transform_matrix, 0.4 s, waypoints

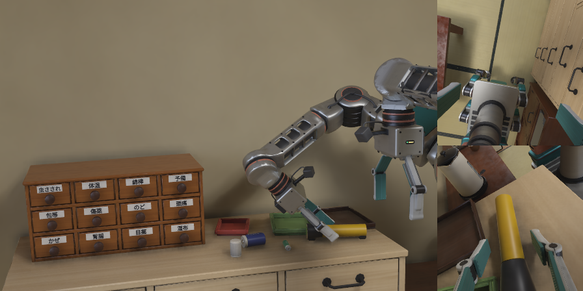R 405 -450 32, -72 5 -70, 24 96 -17, 68. L 417 -43 197, 0 0 -100, 0 -100 0, 144. Camera 1024 1124 570, -20 -96 -18, -98 20 -4
right matrix: -0.656 0.240 -0.716 0.405 0.291 0.955 0.053 -0.450 0.697 -0.173 -0.696 0.032; gripper: 0.068
left matrix: 1.000 0.002 0.003 0.417 0.002 -1.000 -0.002 -0.043 0.003 0.002 -1.000 0.197; gripper: 0.144

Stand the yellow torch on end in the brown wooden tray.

right matrix: -0.657 0.234 -0.716 0.406 0.287 0.957 0.049 -0.450 0.697 -0.173 -0.696 0.032; gripper: 0.006
